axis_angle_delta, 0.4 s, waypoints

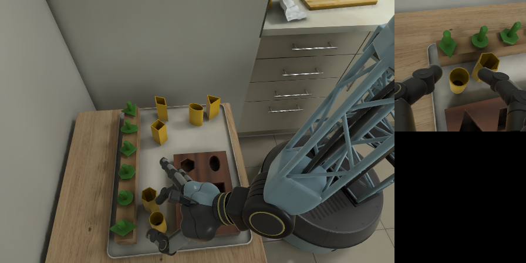R 839 44 114, 64 -42 -65, -53 -85 3, 54, tips 0 -40 176, 30 123 158, 0 37 178, -30 123 158. Camera 844 246 709, -25 -53 -81, -92 40 2

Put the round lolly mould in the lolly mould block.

position: 0.0 0.0 -2.8; rotation: 0.01 0.02 -1.00 0.8; gripper: 4.4; thumb: 0.0 0.7 0.0; index: 0.0 0.1 0.0; middle: 0.0 -0.7 0.0; ring: 0.0 0.1 -0.1
